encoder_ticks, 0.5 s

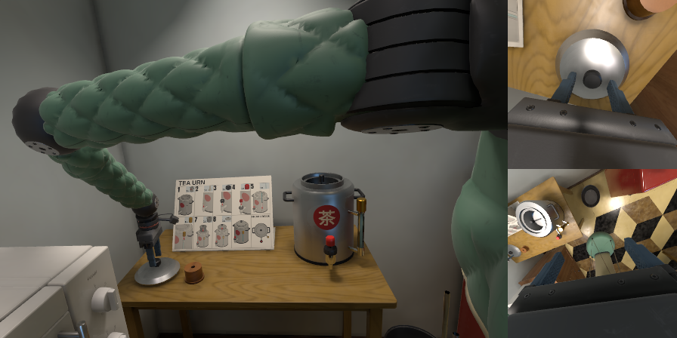R joints 118 29 -92 101 -63 96 -107, 687 1 704, 0 0 -100, 0 -100 0, 110. L joints 76 88 -116 75 101 -51 -89, 497 932 64, 0 0 -100, -95 -30 0, 57. Torso joints 803. Base. Camera -262 317 595, 93 27 -25, 26 -96 -8
3395,2376,1000,3200,1326,3142,836,110,2916,3045,727,2902,3202,1465,1037,57,803,0,0,2048

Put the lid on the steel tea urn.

3395,2376,1000,3202,1325,3142,837,110,2963,3032,657,2890,3221,1486,1030,57,804,0,0,2048
